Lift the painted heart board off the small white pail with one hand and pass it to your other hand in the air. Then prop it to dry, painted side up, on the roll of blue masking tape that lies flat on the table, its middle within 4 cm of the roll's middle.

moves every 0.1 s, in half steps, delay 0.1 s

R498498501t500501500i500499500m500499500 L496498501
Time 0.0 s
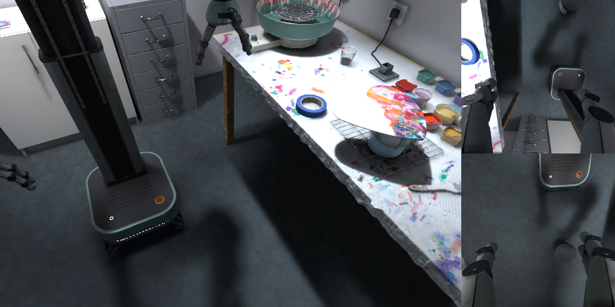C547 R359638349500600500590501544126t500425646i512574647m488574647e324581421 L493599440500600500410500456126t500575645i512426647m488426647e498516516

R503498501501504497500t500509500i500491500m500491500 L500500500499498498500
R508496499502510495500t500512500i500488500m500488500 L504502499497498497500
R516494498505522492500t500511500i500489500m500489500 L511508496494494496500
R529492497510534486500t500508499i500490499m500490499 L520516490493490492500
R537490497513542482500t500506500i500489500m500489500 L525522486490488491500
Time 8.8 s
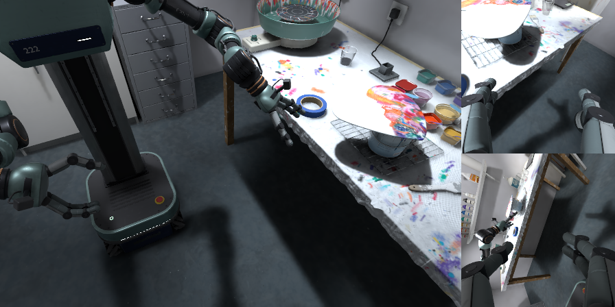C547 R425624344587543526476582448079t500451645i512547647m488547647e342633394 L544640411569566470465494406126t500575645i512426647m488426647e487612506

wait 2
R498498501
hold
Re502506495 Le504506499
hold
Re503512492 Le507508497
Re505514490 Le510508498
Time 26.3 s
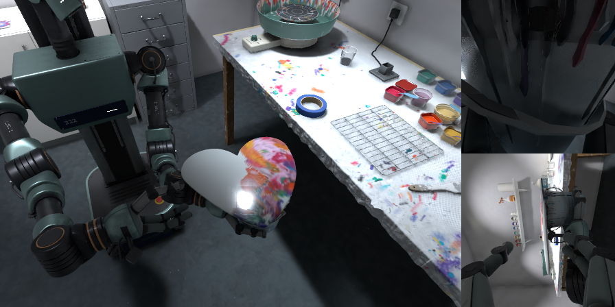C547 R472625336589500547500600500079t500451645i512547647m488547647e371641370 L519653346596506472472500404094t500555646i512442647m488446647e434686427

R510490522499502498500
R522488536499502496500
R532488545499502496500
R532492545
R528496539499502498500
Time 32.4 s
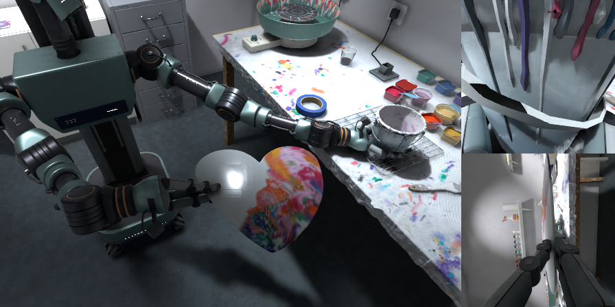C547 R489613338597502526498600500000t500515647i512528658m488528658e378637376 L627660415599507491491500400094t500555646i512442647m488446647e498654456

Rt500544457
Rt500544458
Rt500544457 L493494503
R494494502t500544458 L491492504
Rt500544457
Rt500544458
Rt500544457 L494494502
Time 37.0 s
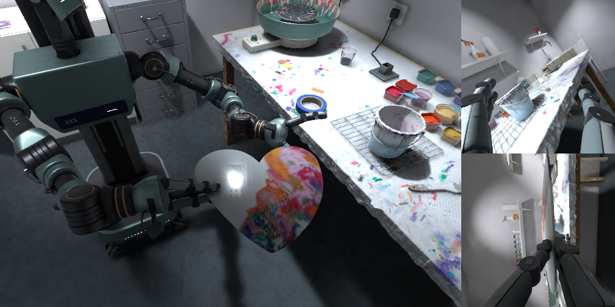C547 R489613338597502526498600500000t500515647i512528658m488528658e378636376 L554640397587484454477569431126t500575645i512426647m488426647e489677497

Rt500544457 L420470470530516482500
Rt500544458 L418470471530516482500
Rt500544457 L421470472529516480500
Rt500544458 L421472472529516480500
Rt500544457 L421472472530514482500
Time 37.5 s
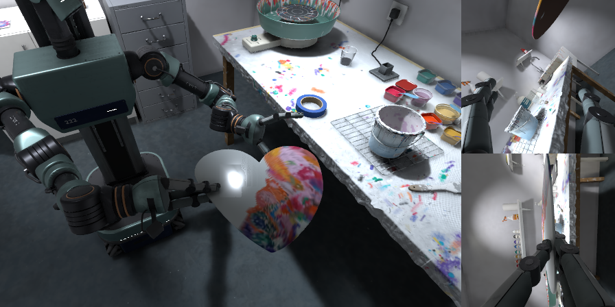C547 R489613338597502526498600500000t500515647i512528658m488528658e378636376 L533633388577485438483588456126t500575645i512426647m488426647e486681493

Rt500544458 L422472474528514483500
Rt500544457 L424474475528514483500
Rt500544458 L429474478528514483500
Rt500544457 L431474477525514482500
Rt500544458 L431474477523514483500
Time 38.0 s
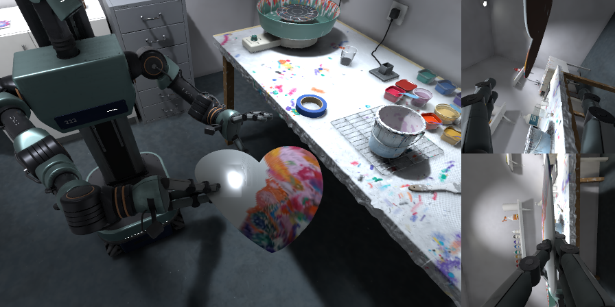C547 R489613338597502526498600500000t500515647i512528658m488528658e378636376 L513627381566491426493598482126t500575645i512426647m488426647e477690476

Rt500544457 L436476477522512485500
Rt500544458 L441478480519508488500
Rt500544457 L451482484514506492500
Rt500544458 L466488489
Rt500544457 L481492496
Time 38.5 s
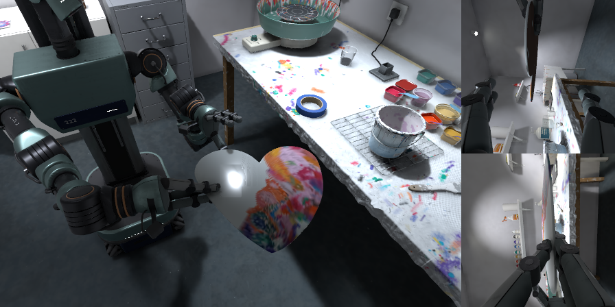C547 R488613338597502526498600500000t500515647i512528658m488528658e378636376 L497622375559498419503600499126t500575645i512426647m488426647e460696454

Rt500544458
Rt500544457
Rt500544458 L498498501
Rt500544457
Rt500544458
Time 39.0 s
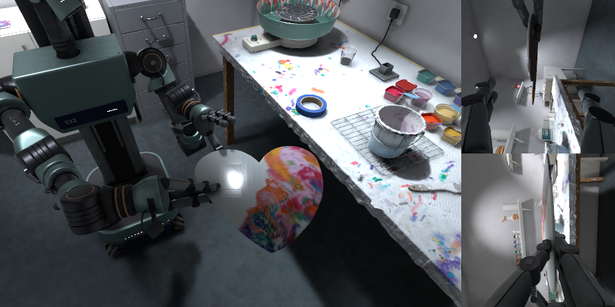C547 R489613338597502526498600500000t500515647i512528658m488528658e378636376 L496622374559498419503600499126t500575645i512426647m488426647e458696452

Rt500544457
Rt500544458
Rt500544457 L500498500
Rt500544458 L502500499
Rt500544457
Rt500544458
Rt500544457
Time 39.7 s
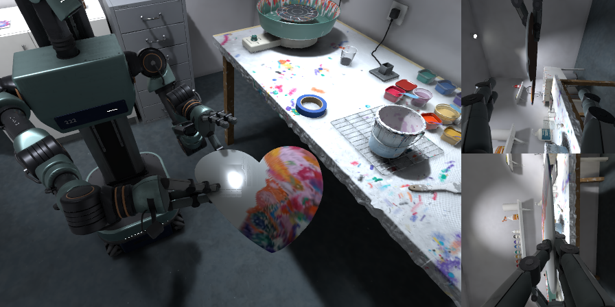C547 R489613338597502526498600500000t500515647i512528658m488528658e378636376 L497622374559498419503600499126t500575645i512426647m488426647e458696453

Rt500544458 Lt500498500i500502500m500502500
Rt500544457 L496496495t500490500i500510500m500510500
Rt500544458 L494496483t500488500i500512500m500512500
Rt500544457 L491496465499500498500t500489500i500511500m500511500
Rt500544458 L490496450t500492500i500510500m500511500
Rt500544457 L488498447t500494500i500511500m500511500
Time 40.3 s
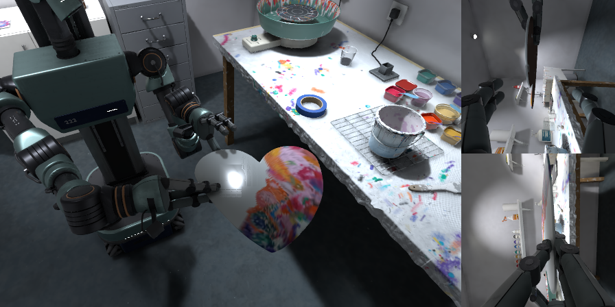C547 R489613338597502526498600500000t500515647i512528658m488528658e378636376 L496622369559497419503600499106t500562646i512439647m488439647e448696444

Rt500544458 L488498451t500495500i500510500m500511500
Rt500544457 L491498465t500494500i500503500m500504500
Rt500544458 L494496479t500493500i500504500m500504500
Rt500544457 L496496491t500496500i500500499m500500499
Rt500544458 L497498497500502500500t500497501i500506500m500507500
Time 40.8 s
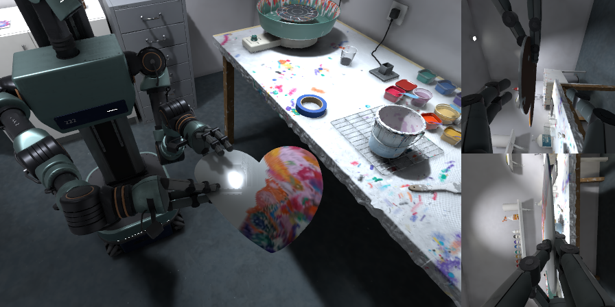C547 R488613338597502526498600500000t500515647i512528658m488528658e378636376 L494622358559497419503600499086t500553646i512449647m488450647e439693437

Rt500544457 L498498501t500499500i500503500m500502500
Rt500544458 Lt500497499i500502500
Rt500544457 Lt500494499i500505500m500504500
Rt500544458 Lt500487502i500507502m500507502
Rt500544457 Lt500471505i500515506m500515506
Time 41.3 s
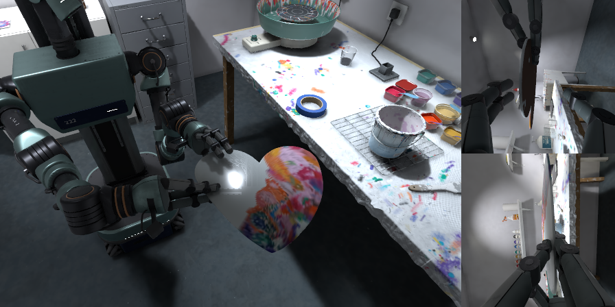C547 R488613338597502526498600500000t500515647i512528658m488528658e378636376 L494622358559497419503600499076t500547646i512454647m488455647e440693437

Rt500544458 Lt500450502i500525508m500525508
Rt500544457 Lt500435490i500529506m500530506
Rt500544458 Lt500440481i500523503m500523503
Rt500544457 Lm500512500
Rt500544458 Lt500467479i500514499m500512499
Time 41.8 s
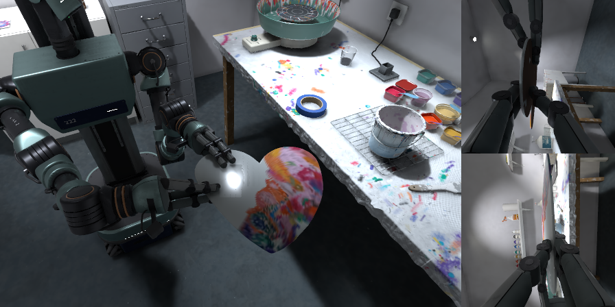C547 R488613338597502525498600500000t500515647i512529658m488527658e378636376 L494622358559497419503600499000t500488648i512473657m488473657e440693437

Rt500544457 Lt500469479m500515499
Rt500544458 Lt500469478i500520498m500518498
R497500503500500500500t500544457m500445480 Lt500466474i500523497m500522498
Rt500544458 Lt500465473i500525497m500524497
Rt500544457 Lt500462468i500527496m500527496
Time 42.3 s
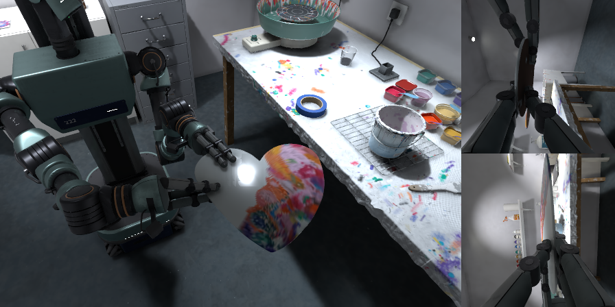C547 R488612338597501525499600500000t500515647i512528658m488527658e378637376 L494622358559499419503600500000t500484646i512470658m488469658e440693437

Rt500544458 Lt500461467i500530495m500529496
Rt500544457 Lt500459464i500532495m500532495
Lt500460465i500534494m500535494
Lt500459462i500537493m500537493
Lt500459463i500539492m500539492
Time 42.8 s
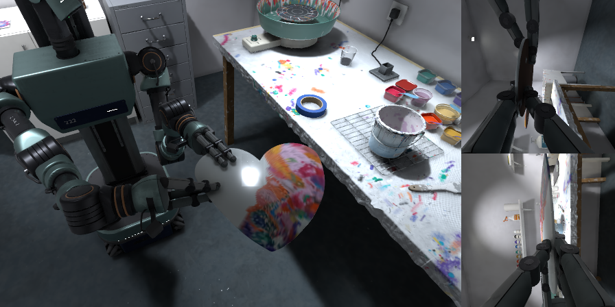C547 R488612338597501525499600500000t500515647i512528658m488527658e378637376 L494622358559499419503600500000t500484646i512470658m488469658e440693437

Lt500457460i500541491m500541491
Lt500458461i500543490m500543490
Lt500456458i500545489m500545489
Lt500457459i500547488m500547488
Lt500455457i500548487m500549487
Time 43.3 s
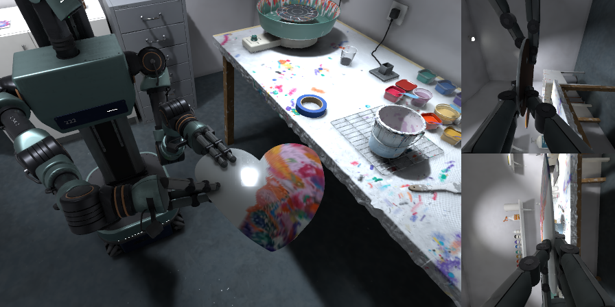C547 R488612338597501525499600500000t500515647i512528658m488527658e378637376 L494622358559499419503600500000t500485646i512472658m488471658e440693437

Lt500455457i500549486m500550486
Lt500454455i500551484m500552483
Lt500455457i500552483m500553482
Lt500453454m500553482
Lt500453455m500553481
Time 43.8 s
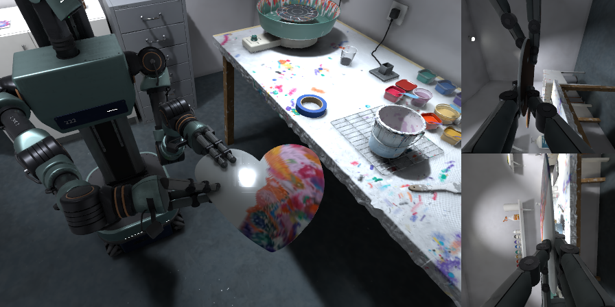C547 R488613338597501525499600500000t500515647i512528658m488527658e378637376 L494622358559498419503600500000t500486647i512474658m488473658e440693437

Lt500452452i500552482m500553481
Lt500453454
Rt500520488i500485499m500486499 Lt500453453
Rt500501500i500497500m500498500 Lt500453454
Rt500469509i500517498m500512499 Lt500452452m500553480
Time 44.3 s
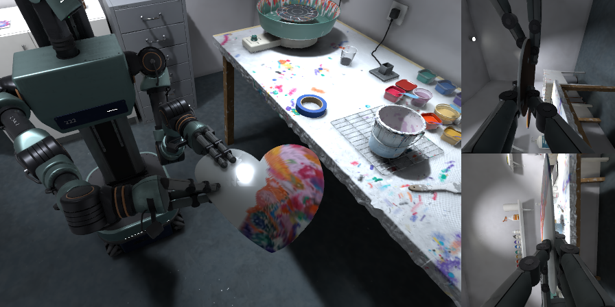C547 R488612338597501525499600500000t500515647i512530658m488530658e378637376 L494622358559498419503600500000t500487647i512474658m488474658e440693437

Rt500436508i500538492m500532494 Lt500453453i500553481
Rt500418497i500542490m500541490 Lt500452453
Ri500530491m500535491 Lt500453453
Ri500517493m500522491 Lm500552481
Rt500486494i500513493
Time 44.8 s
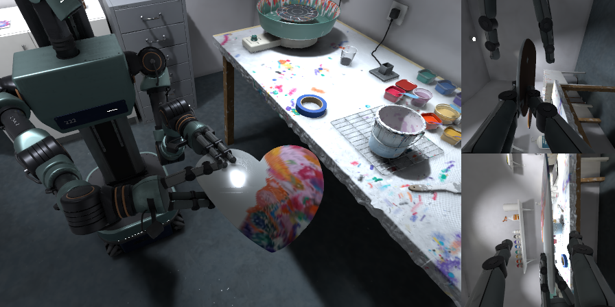C547 R489613338597501525499600500115t500433649i512565652m488566651e378637376 L494622358559498419503600500000t500486647i512474658m488474658e440693437

Ri500507496m500506497
hold
hold
R481498494 L501498508499496498500
R465498486 L506498517497492499500
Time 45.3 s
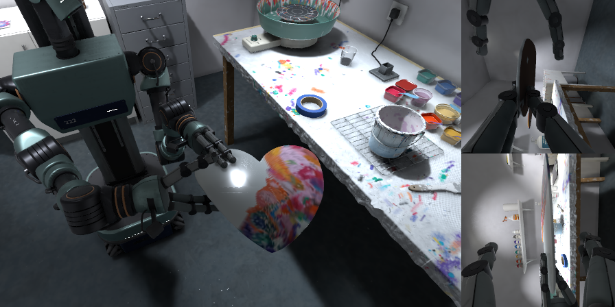C547 R488613338597501525499600500126t500425646i512574647m488574647e377638376 L494622358559498419503600500000t500486647i512474658m488474658e439693437

R447498473 L513496529497486499500
R438496468 L521496543499480498500
R437498469 L529500560499474498500
R446498476 L537504569499468498500
R461498481 L543508578497464499500
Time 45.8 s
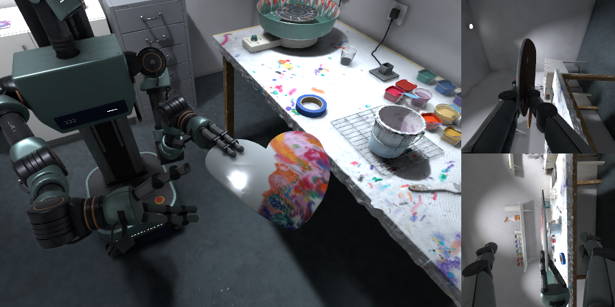C547 R474613330597502525498600500126t500424645i512574647m488574647e371644371 L500623369572497431504600499000t500486647i512474658m488474658e440696440

R475496490 L543508580497462499500t500452453
R489498498 L544512577499462498500t500453453
L544514577499462498500
L544518577499462498500
L545522579497462499500
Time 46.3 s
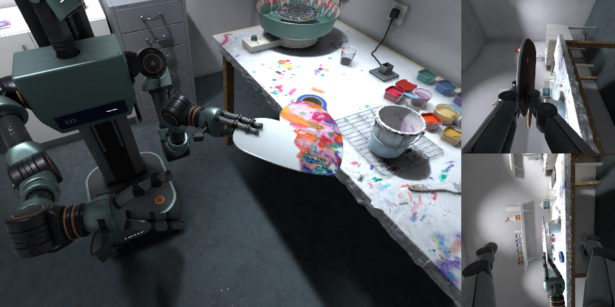C547 R470613327597501525499600500126t500424645i512574647m488574647e370645370 L513626391591496459504600500000t500486647i512474658m488474658e446699450

L544524577497462499500
L544526577500462500500
L544530577500462500500
L544532577499462498500
L544534575499464498500
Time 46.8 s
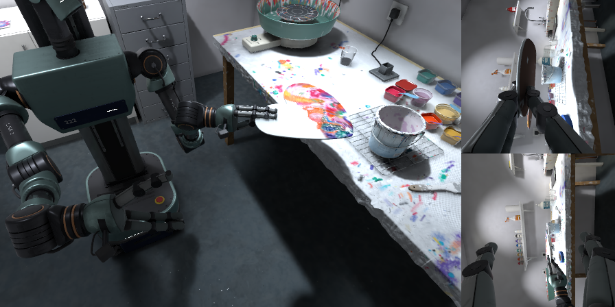C547 R470613327597501525499600500126t500424645i512574647m488574647e370645370 L526635413600496493504600500000t500486647i512474658m488474658e460700466

L544536577499464498500
L544540575499462498500
L543542573500464500500
L543544573500464500500
L543544573499464498500
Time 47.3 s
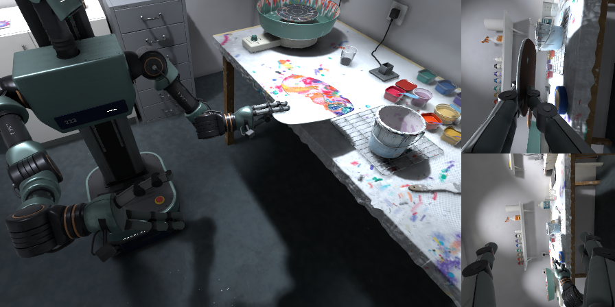C547 R470613327597501525498600500126t500424645i512574647m488574647e370645370 L539646434596495527505600501000t500486647i512474658m488474658e475693485

L538542565499468498500
L531536554500474500500
L521526539500482500500
L511514524500488500500
L504504511
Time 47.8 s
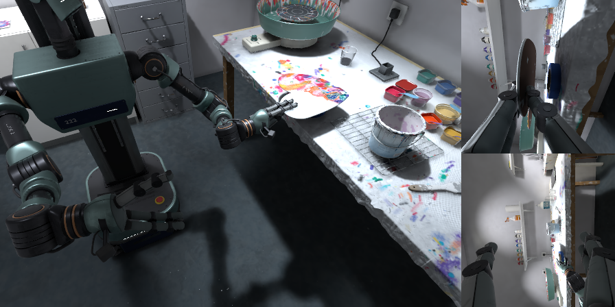C547 R470613327597502525498600500126t500424645i512574647m488574647e370645370 L548656449587495549505600502000t500486647i512474658m488474658e480687493

hold
hold
hold
hold
hold
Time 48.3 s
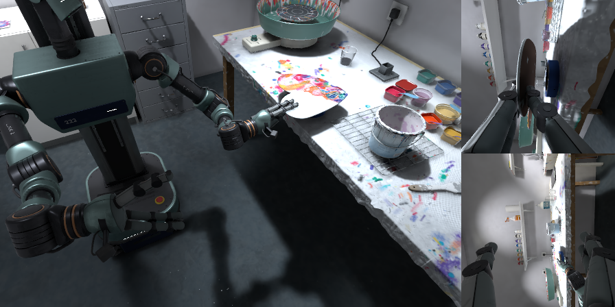C547 R470613327597502525498600500126t500424645i512574647m488574647e370645370 L548657450586495550504600502000t500486647i512474658m488474658e481687493

R498498501
hold
L497496499
hold
L496496501
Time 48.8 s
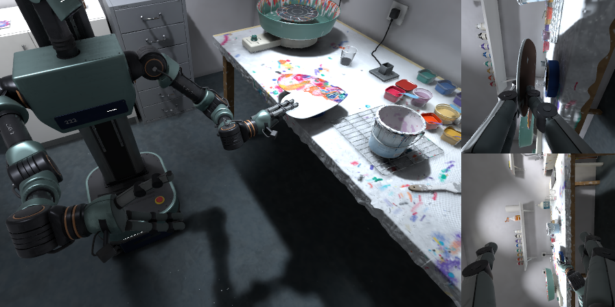C547 R470613327597502525498600500126t500424645i512574647m488574647e370645370 L548657449586496550504600502000t500486647i512474658m488474658e480687492

hold
hold
hold
hold
hold
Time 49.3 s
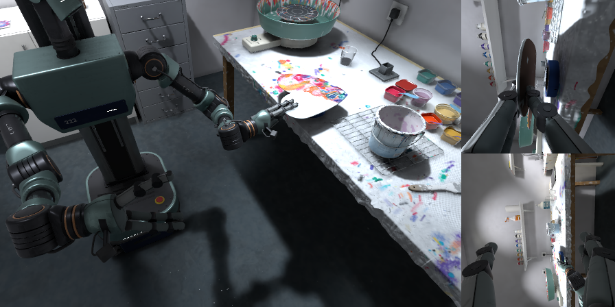C547 R470613327597502525498600500126t500424645i512574647m488574647e370645370 L548657450586496550504600502000t500486647i512474658m488474658e480687493

hold
hold
hold
L498506501
L497518503
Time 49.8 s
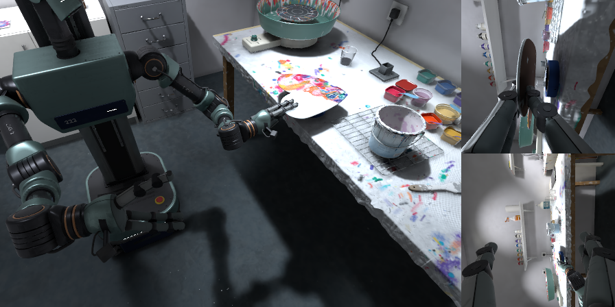C547 R470613327597502525498600500126t500424645i512574647m488574647e370645370 L548657450586495550504600502000t500486647i512474658m488474658e480687493

L497532503
L497536503
L499534503
L498524501
L498514501
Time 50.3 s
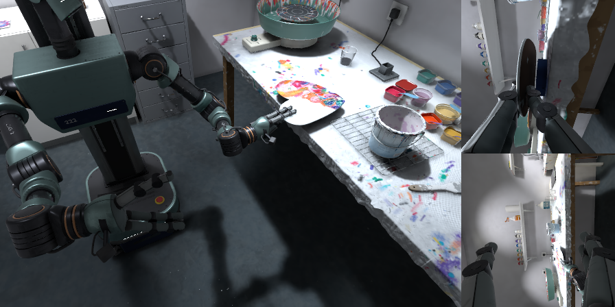C547 R470613327597502525498600500126t500424645i512574647m488574647e370645370 L548666450586495550504600502000t500486647i512474658m488474658e476691494

L498506501
hold
R496498501 Lm500553481
Lt500453453
hold
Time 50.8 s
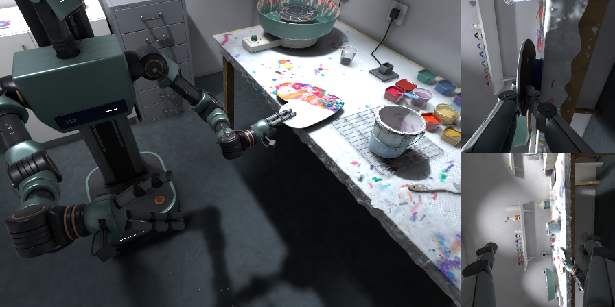C547 R470613327597501525499600500126t500424645i512574647m488574647e370645370 L548668450586495550505600502000t500486647i512473658m488473658e475691494

hold
hold
hold
hold
Lt500478486i500508499m500508499
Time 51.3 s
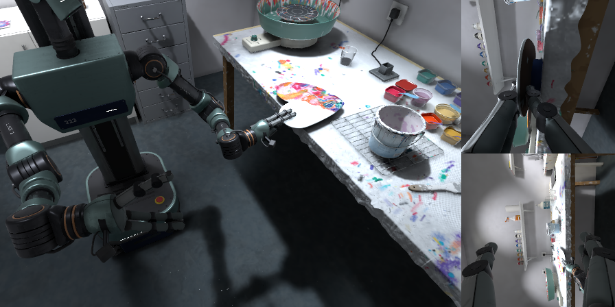C547 R470613327597501525499600500126t500424645i512574647m488574647e370645370 L548668450586495550505600502000t500486647i512473658m488473658e475691494

Lt500513505i500493500m500493500
Lt500513505i500493500m500493499
Lt500513505i500493499m500493499
Lt500514504i500493499m500493499
Lt500514503i500493499m500493499
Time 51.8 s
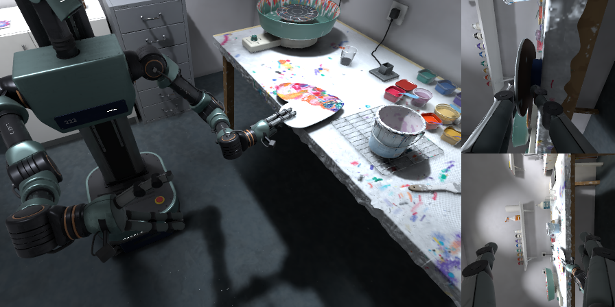C547 R470613327597501525499600500126t500424645i512574647m488574647e370645370 L548668450586495550504600502016t500498652i512466657m488465657e475691494

Lt500514503i500493499m500493498
Lt500516502i500493498m500493498
Lt500519502i500493498m500493498
Lt500521501i500493498m500493498
Lt500523500i500493498m500493498
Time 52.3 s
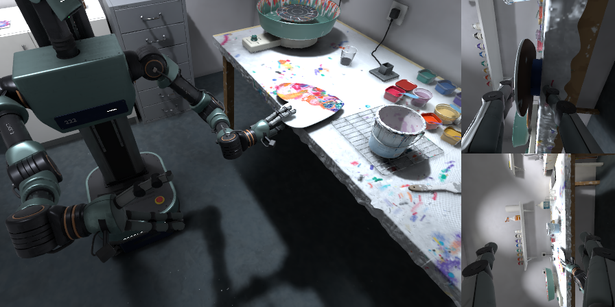C547 R470613327597501525498600500126t500424645i512574647m488574647e370645370 L548668450586495550505600502046t500519656i512457656m488457655e475691494

Lt500523499i500493497m500493497
Lt500523497i500493497m500493497
Lt500522496i500493497m500493497
Lt500518495i500493497m500494497
L496496500t500518494i500494497m500494496
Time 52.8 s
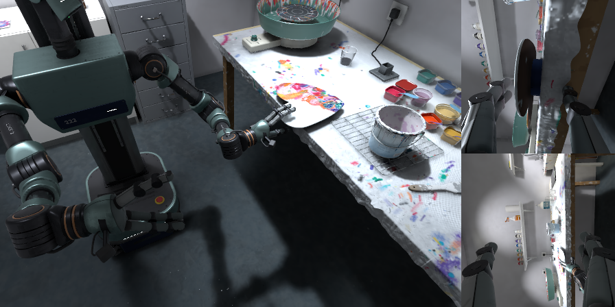C547 R470613327597501525498600500126t500424645i512574647m488574647e370645370 L548668450586495550505600502094t500557653i512446651m488446651e475691494

L490496497t500516494i500494496m500495497
L480496493t500518492m500498497
L463498482t500516492i500499498
L448498471t500513492i500502499m500501499
L434496463t500512492
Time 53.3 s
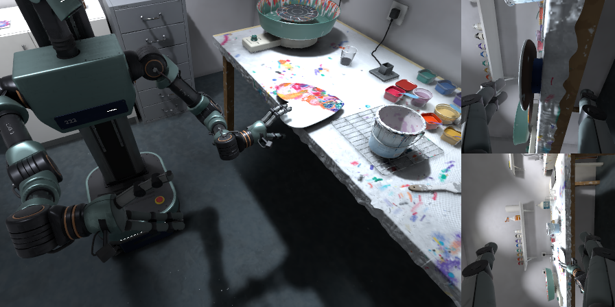C547 R470613327597502525498600500126t500424645i512574647m488574647e370645370 L542668447586495550504600502124t500583643i512441647m488442646e468697488

L429496461t500507495
L430498462t500503497
L436498467
L455496477t500499500
L473498487
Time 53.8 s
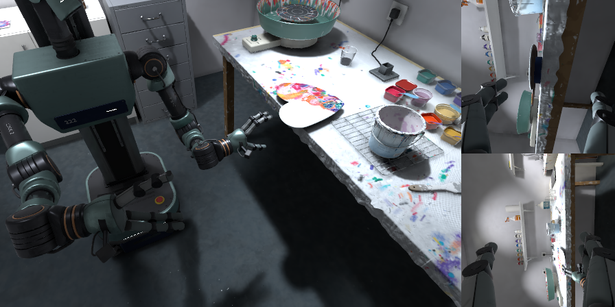C547 R470613327597501525499600500126t500424645i512574647m488574647e370645370 L525668437586495550504600502126t500590637i512443647m488443646e447706473

L490498495t500499501
Lt500499501
L498498501
hold
Lt500501500
